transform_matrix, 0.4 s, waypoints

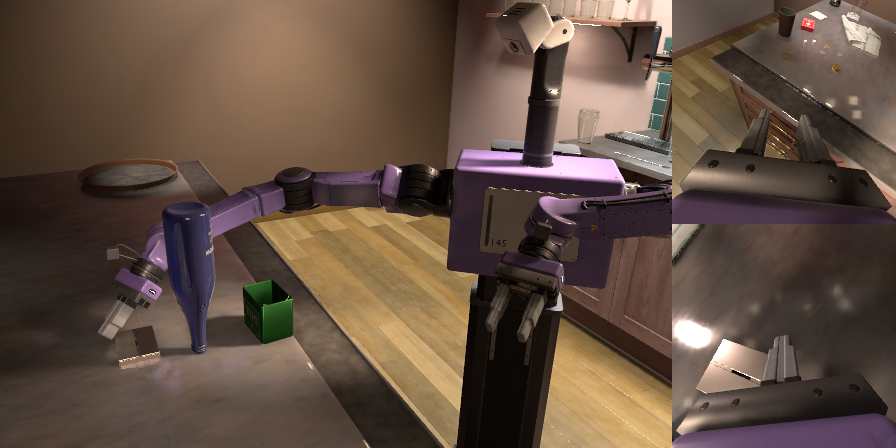R 497 -789 23, 68 -29 -67, -39 -92 0, 0. L 514 -36 170, 77 -28 -57, -34 -94 0, 40. Camera 1367 -70 663, -89 -25 -37, -28 96 0
right matrix: 0.614 -0.394 0.684 0.497 -0.263 -0.919 -0.293 -0.789 0.744 0.000 -0.668 0.023; gripper: 0.000
left matrix: 0.536 -0.344 0.771 0.514 -0.198 -0.939 -0.282 -0.036 0.821 -0.002 -0.571 0.170; gripper: 0.040

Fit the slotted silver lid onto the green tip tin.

right matrix: 0.616 -0.395 0.682 0.488 -0.265 -0.919 -0.293 -0.785 0.742 0.000 -0.671 0.021
left matrix: 0.536 -0.344 0.771 0.514 -0.198 -0.939 -0.282 -0.036 0.821 -0.001 -0.571 0.170
